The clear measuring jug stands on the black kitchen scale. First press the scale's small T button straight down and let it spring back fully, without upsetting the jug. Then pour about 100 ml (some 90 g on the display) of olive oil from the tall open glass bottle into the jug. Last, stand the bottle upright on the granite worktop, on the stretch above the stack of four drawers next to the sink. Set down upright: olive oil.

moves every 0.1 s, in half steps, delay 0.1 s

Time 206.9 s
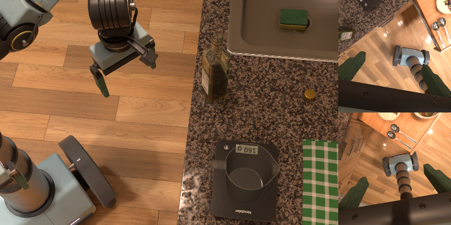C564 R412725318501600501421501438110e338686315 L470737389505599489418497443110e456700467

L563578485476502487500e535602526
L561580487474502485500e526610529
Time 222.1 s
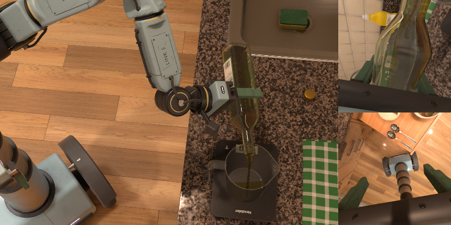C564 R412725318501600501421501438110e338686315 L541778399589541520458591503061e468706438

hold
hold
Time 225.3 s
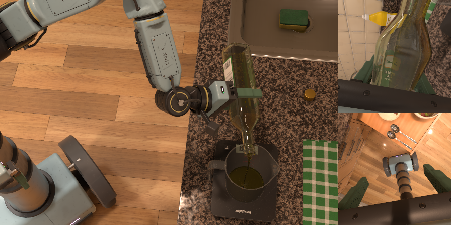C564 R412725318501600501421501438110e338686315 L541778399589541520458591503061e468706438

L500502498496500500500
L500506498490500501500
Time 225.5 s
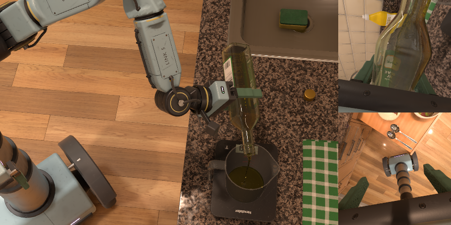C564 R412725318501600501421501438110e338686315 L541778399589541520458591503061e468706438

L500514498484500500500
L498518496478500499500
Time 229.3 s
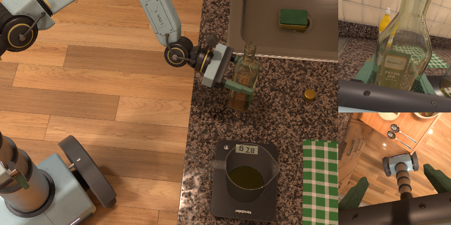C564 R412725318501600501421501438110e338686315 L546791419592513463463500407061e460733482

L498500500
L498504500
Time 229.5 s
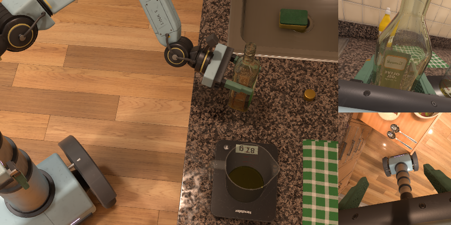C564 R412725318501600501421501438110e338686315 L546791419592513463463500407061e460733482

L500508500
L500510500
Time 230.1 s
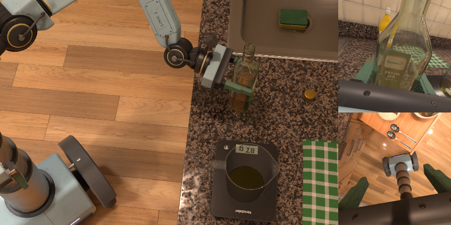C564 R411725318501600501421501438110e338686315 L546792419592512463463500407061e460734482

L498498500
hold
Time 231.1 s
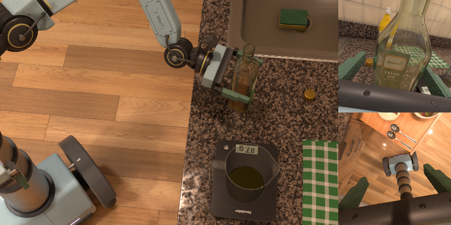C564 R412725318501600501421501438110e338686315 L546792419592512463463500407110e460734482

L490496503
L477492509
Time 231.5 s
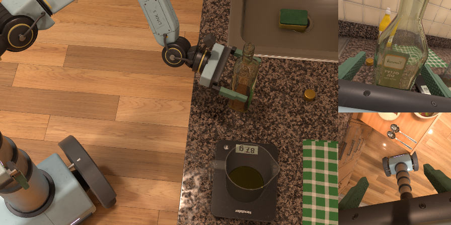C564 R412725318501600501421501438110e338686315 L543791420592512463463500407110e459732482

L433476526
L429474529
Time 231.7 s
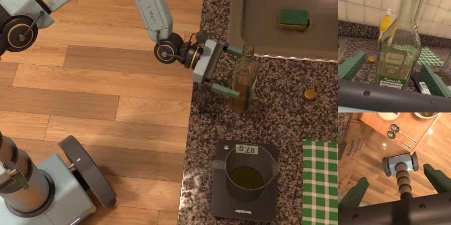C564 R412725318501600501421501438110e338686315 L537789422592512463463500407110e458727483

L433476526
L444482521
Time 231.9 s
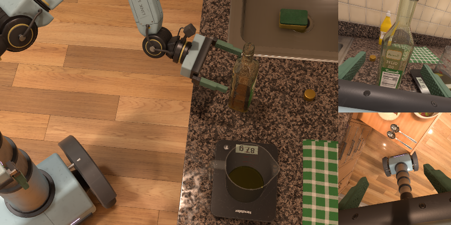C564 R412725318501600501421501438110e338686315 L530786425592512463463500407110e455720484

L461488515
L477492509
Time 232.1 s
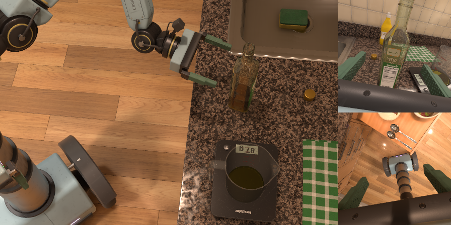C564 R412725318501600501421501438110e338686315 L523784427592512463463500407110e452715484

hold
hold
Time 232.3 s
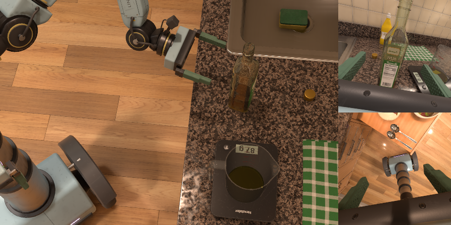C564 R412725318501600501421501438110e338686315 L520783429592512463463500407110e451714485

hold
L500500500
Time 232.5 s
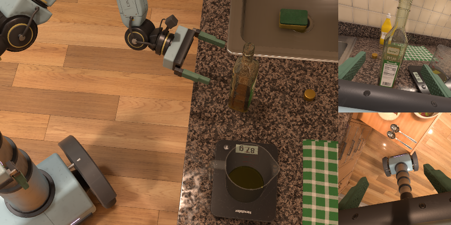C564 R412725318501600501421501438110e338686315 L520783429592512463463500407110e451713485

hold
hold
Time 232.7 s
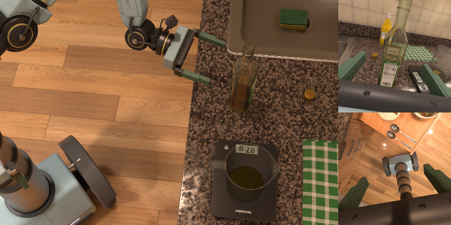C564 R412725318501600501421501438110e338686315 L520783429592512463463500407110e451713485

hold
hold
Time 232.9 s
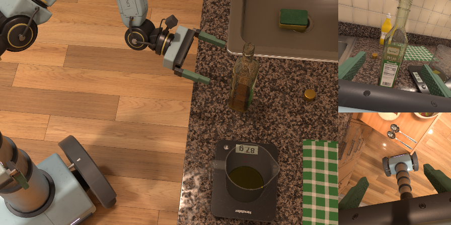C564 R412725318501600501421501438110e338686315 L520783429592512463463500407110e451713485

hold
hold
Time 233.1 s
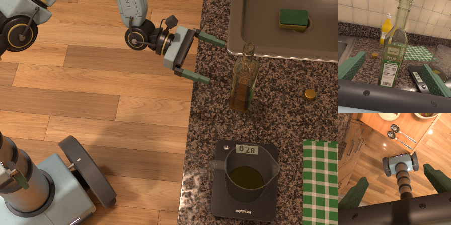C564 R412725318501600501421501438110e338686315 L520783429592512463463500407110e451713485

hold
hold
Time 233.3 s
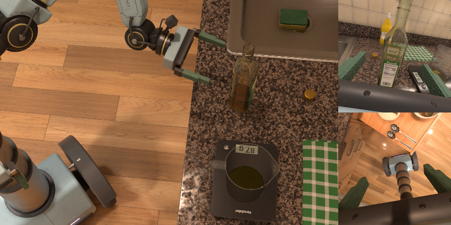C564 R412725318501600501421501438110e338686315 L520783429592512463463500407110e451713485

hold
hold
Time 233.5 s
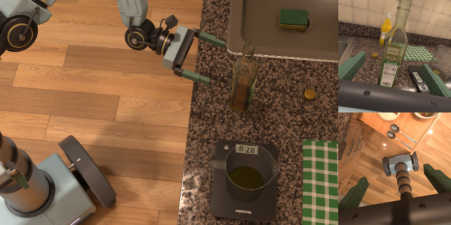C564 R412725318501600501421501438110e338686315 L520783429592512463463500407110e451713485

hold
hold
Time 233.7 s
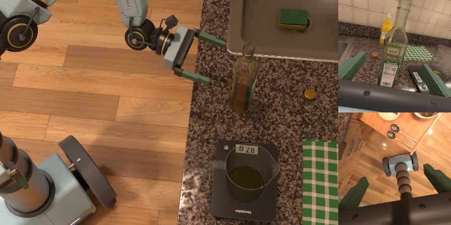C564 R412725318501600501421501438110e338686315 L520783429592512463463500407110e451713485

done
